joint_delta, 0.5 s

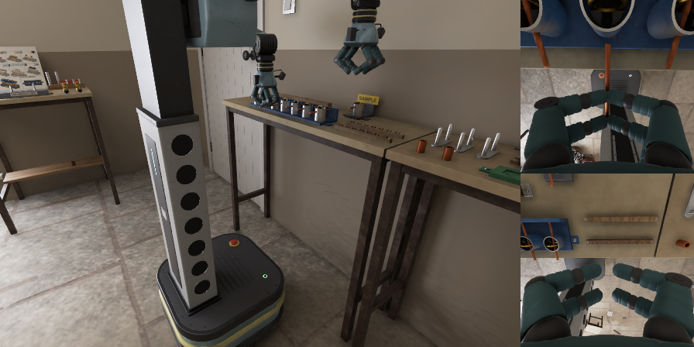R joints 105 73 -108 131 -89 84 -33, 364 -253 983, -1 1 -100, 0 -100 -1, 12, tips 19 -14 109, 19 14 109, -19 14 109, -19 -14 109. L joints 78 34 -110 129 -115 76 9, 285 76 851, 0 0 -100, 0 -100 0, 0, tips 19 6 110, 19 -6 109, -19 -6 108, -19 6 109. Torso joints 729. Base. Camera -316 -757 1063, 51 74 -43, 82 -57 -1

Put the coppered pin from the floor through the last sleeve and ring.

R500500500500500500500499t500500500i500499500m500499500r500501500 L505504506496510501490500t500491493i500513490m500514487r500487488
